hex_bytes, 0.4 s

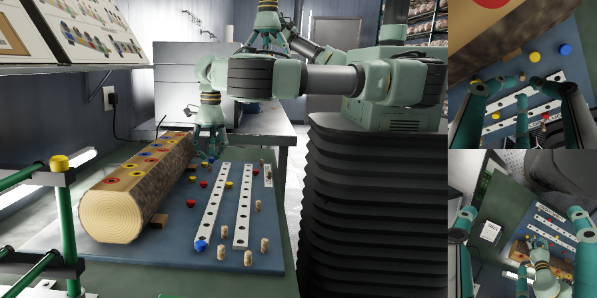R 134 -7 1074, 0 100 0, -10 0 -100, 142, tips 0 -82 147, 71 41 147, -71 41 147. L -35 262 912, 0 100 0, 11 0 99, 26, tips 0 21 146, 18 -10 147, -18 -10 146. Base. Camera 331, 1 26 97, 100 -2 0

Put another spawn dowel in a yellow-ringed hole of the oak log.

8008008008008008000008008008008008008008008008007FF7FB853800800800D1A800800800800800800800800800800800800
